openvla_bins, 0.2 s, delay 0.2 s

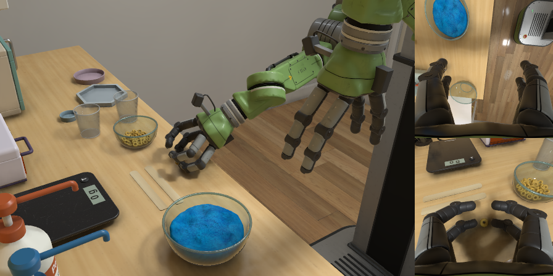R -78 42 982, -81 58 9, -26 -50 83, 24, tips 18 -20 131, 18 20 131, -18 20 131, -18 -20 131. L 183 8 647, -9 84 53, 81 -25 53, 126, tips 18 74 147, 18 -74 147, -18 -74 147, -18 74 147. Camera 562, 0 -86 -52

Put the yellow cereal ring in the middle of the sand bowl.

128 129 128 128 128 128 27 128 128 128 128 128 128 128 128 128 128 128 128 128 128 128 128 128 128 255 128 128 128 128 128 128 128 128 128 128 128 128
